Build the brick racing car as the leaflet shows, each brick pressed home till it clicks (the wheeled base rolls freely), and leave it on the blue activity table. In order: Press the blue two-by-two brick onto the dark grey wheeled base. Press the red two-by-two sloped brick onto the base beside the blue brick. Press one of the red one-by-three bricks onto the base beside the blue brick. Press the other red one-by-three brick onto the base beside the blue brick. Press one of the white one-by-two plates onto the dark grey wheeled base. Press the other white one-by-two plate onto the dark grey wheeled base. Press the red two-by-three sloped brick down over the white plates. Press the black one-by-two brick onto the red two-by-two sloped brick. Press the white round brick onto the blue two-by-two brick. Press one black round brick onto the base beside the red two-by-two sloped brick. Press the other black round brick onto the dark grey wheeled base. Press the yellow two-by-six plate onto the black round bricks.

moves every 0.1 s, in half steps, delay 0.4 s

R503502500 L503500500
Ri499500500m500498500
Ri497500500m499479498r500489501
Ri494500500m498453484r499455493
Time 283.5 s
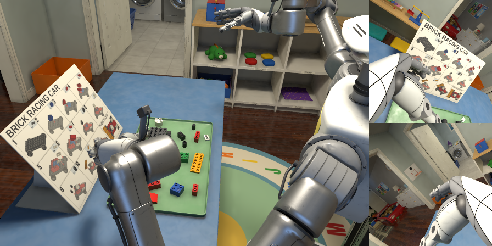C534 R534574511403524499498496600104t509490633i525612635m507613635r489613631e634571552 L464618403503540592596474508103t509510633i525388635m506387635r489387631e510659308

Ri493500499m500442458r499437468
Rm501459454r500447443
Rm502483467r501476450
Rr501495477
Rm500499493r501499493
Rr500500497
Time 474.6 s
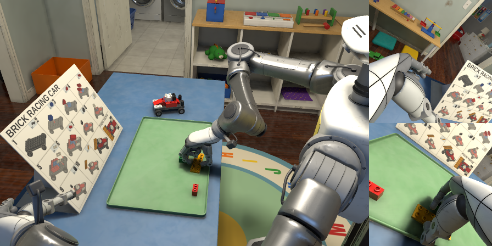C534 R515673441496600501402496522014t516529622i518571624m506547580r489543572e559614523 L433618352503540592596474508103t509510633i525388635m506387635r489387631e516654297

Rt501505500i501495500
Rt500501500i500497500
Rt500503499i500497498r500500499
Rt501506497i501494496m501500497r500500497
hold
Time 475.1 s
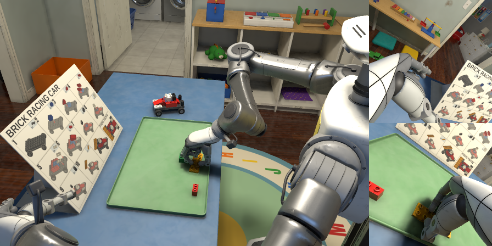C534 R515673441496600501403496522006t517534623i519566625m506547580r489543572e559614523 L433618352503540592596474508103t509510633i525388635m506387635r489387631e516654297

Ri501494498m500500496r500500497
R503500500t500504499i500496499m500500497r500500497
Rm500500497r500500497
Rm500500497r500501497
hold
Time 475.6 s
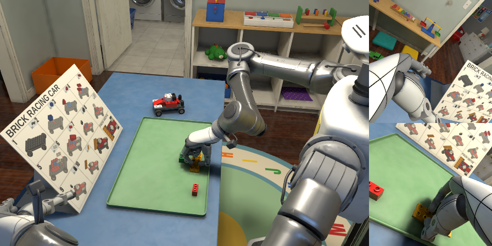C534 R515673441496600501403496522005t517535622i519566624m507547576r489544568e559614523 L433618352503540592596474508103t509510633i525388635m506387635r489387631e516654297

R503498500
R501488502
R501476504
R494466519500496500500e514464519 Le496494501
R488466538500494500500e528460539
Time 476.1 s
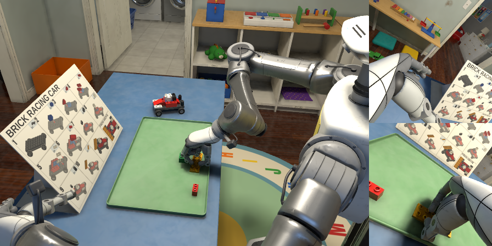C534 R515672441496600501402496522005t517535622i518565624m507547573r489545565e559614523 L432618352503540592596474508103t509510633i525388635m506387635r489387631e516654297

R480472564498490501500e550466555
R475482581498488501500
R471488589498486501500
R471494589500486500500
R472502587500488500500t500505499i501495498
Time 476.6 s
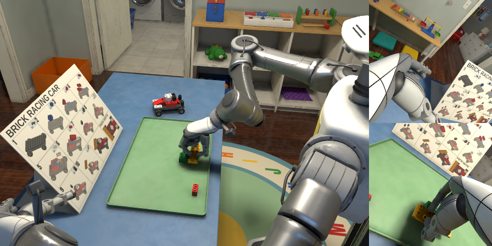C534 R512665449496600501402496518005t517535622i518565624m507547573r489545565e565607530 L432618352503540592596474508103t509510633i525388635m506387635r489387631e517654297

R474514579498488501500m500500499r500501499
R483532555t500506498m500501498r500501498
R493546528498496501500t500507498i501494498m500501497r500501497
R499544508t500507498e501526504
R501532502t500504498i501496498e497514500
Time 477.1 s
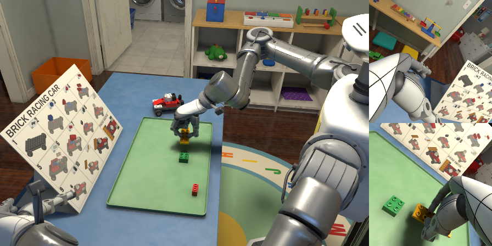C534 R503665473496600499400496505005t517535623i518565624m507547572r489545564e582605544 L433618352503540592596474508103t509510633i525388635m506387635r489387631e517654297

R503516500t500501499i500498499m500500501r500500501
Rt500499500i500500499
Ri500501500
Rt500499500i500502500
Rt500498500
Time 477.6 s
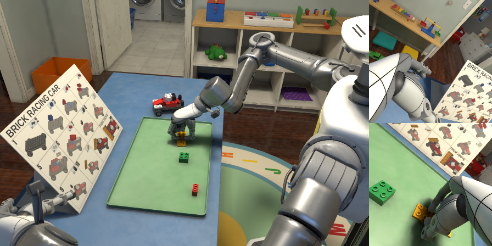C534 R503673475496600499400496504006t517535622i518565624m507548570r489546562e584611545 L432618352503540592596474508103t509510633i525388635m506387635r489387631e516654297

Rt499496500i499504500
Rt499493500i499507500m500499503r500499503
Rt499491500i499508500m500499506r500499505
Rm500500506r500499506
Rt500498500m500500505r500499505
Rm500500504
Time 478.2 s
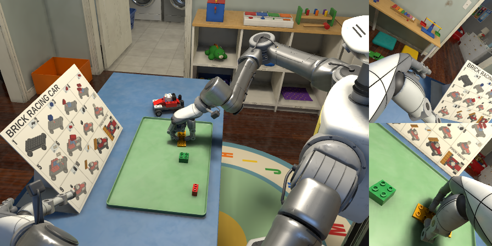C534 R503673475496600499400496504014t516529622i518572624m507548572r489545564e584611545 L433618352503540592596474508103t509510633i525388635m506387635r489387631e517654297

Rr500499502
hold
hold
R505496504502498509500t500499500i500501500
R508492507501496519500
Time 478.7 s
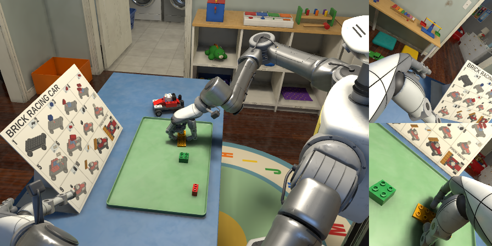C534 R503673475496600499400496504020t516525622i517576624m507547580r489543571e584611545 L433618352503540592596474508103t509510633i525388635m506387635r489387631e517654297

R508490514502494523500
R508494521502494523500
R506506518
R506520511500500507500
R504518505
hold
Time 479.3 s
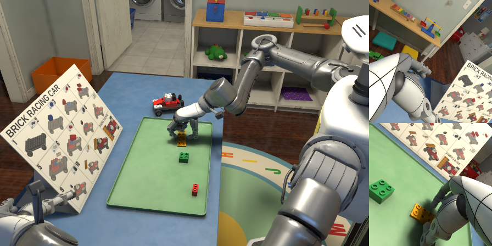C534 R503671477483599500401483501021t515525622i517577624m507547580r489543571e591616549 L433618352503540592596474508103t509510633i525388635m506387635r489387631e517654297

hold
Rt500502500i500498500
Rt501505500i501495500
Ri501495500
Rt501505500i501495500
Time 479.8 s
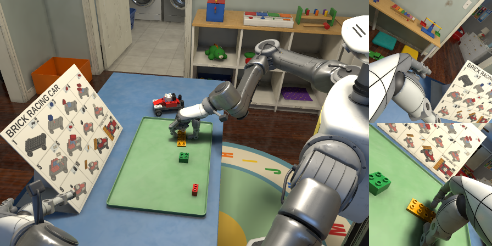C534 R503674479479598501402479500021t515525622i517576624m507547580r489543571e593619550 L433618352503540592596474508103t509510633i525388635m506387635r489387631e517654297

Rt501505500i500495500
Rt501505500i500495500
Rt501505500i500495500
Rt500501500i500498499
Rt500504499i501495498m500500498r500500499
Rt500505498i501494497m500500496r500500497
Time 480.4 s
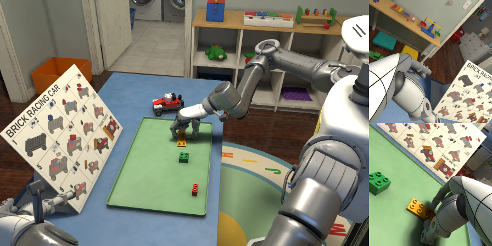C534 R503674479479598501402479500009t517532622i518569624m507547580r489543571e593619550 L433618352503540592596474508103t509510633i525388635m506387635r489387631e517654297

Rt500506498i501493497
Rt501504499i501495498m500500497r500500497
Ri500496499m500500497r500500497
Rm500500497r500501497
hold
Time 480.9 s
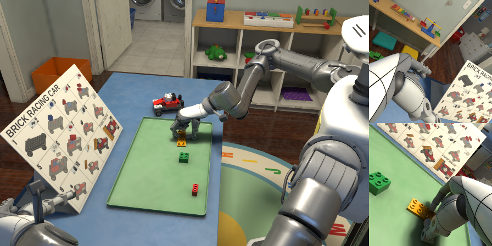C534 R503673479479598501402479500009t517533622i518568624m507547576r489543568e593619550 L433618352503540592596474508103t509510633i525388635m506387635r489387631e517654297

R501500502i501496498
R501490502
R502476503
R502464516500498500500
R503458535500494500500e527444517
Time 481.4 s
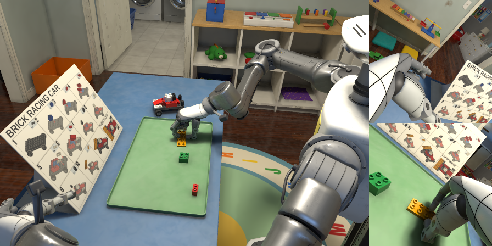C534 R503673479479598500402479500009t517532623i518568624m507547573r489544565e593619550 L433618352503540592596474508103t509510633i525388635m506387635r489387631e517654297

R505460564499492498500
R505462588499490498500
R504466604499488498500
R506468610502486499500t500505499i500495499r500501499
R506468612502486499500t501506498m500500499
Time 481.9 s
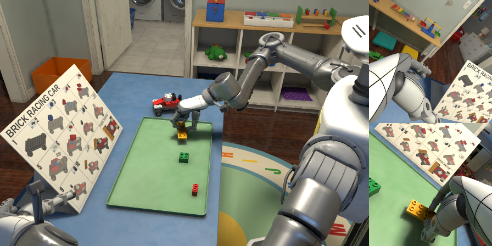C534 R504665486479598500402479497009t517533623i518568624m507547573r489544565e599610553 L432618352503540592596474508103t509510633i525388635m506387635r489387631e516654297

R506468612499488498500i501494498m500501498r500501498e553426501
R505468611499488498500t500507497m500500497r500501497e541424495
R504470606502488499500t500507498m500500497e527428490
R504478594502488499500t501507498m500501497r500501498
R504488576502490499500t501507498
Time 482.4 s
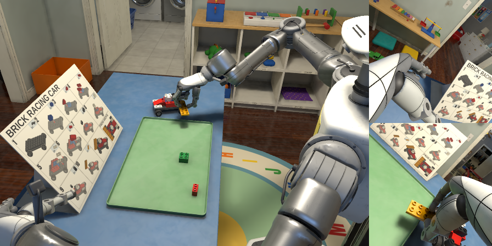C534 R505656514481598497403481485008t517533622i518568624m507548572r489545564e618594557 L433618352503540592596474508103t509510633i525388635m506387635r489387631e516654297

R504508549
R503524525
R504522509
Rt500505499i500495498
Rt500503499i500497498m500499502r500499501
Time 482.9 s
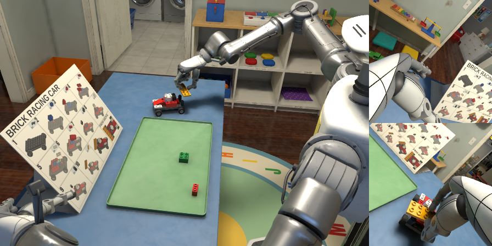C534 R505652536482598496405481476009t517533622i518568624m507549568r489547561e622582555 L433618352503540592596474508103t509510633i525388635m506387635r489387631e517654297

Rm500499503r500499503
Rt500504499m500499504r500499503
R502504499497504500500
R499504496495510496500
R499506496494512495500
